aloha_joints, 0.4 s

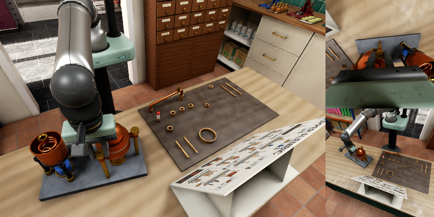R joints 13 66 -3 35 3 79 1, 742 -177 158, 0 0 -100, -27 -96 0, 24. Torso joints 583. Base. Camera 1053 -181 588, -61 39 -69, 51 86 4
[0.231, 1.152, -0.055, 0.612, 0.052, 1.376, 0.014, 0.22, 0.583, 0.000, 0.000, 0.000]

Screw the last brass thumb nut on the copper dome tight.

[0.195, 1.157, -0.176, 0.610, 0.163, 1.382, 0.832, 0.00, 0.583, 0.000, 0.000, 0.000]
